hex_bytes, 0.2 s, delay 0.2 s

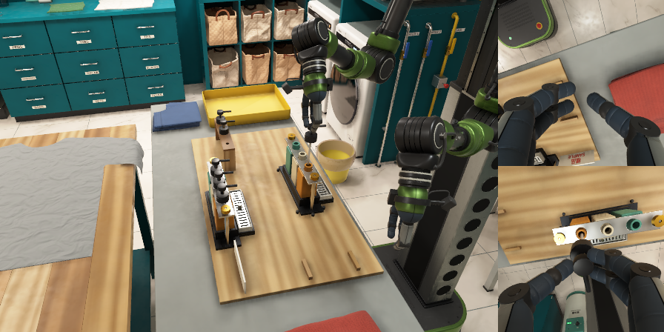R 167 548 946, 2 100 0, -13 0 99, 15, tips 0 -16 144, 12 16 146, -12 16 146. L 315 635 601, 0 100 4, -21 4 -98, 13, tips 0 15 146, 12 -15 147, -12 -15 146. Base. Camera 835, -1 59 81, 100 1 0

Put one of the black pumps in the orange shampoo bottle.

81180A98A800800800FFC800800800800800800800800800800800800800800800E54800800800800800800800800800800800800
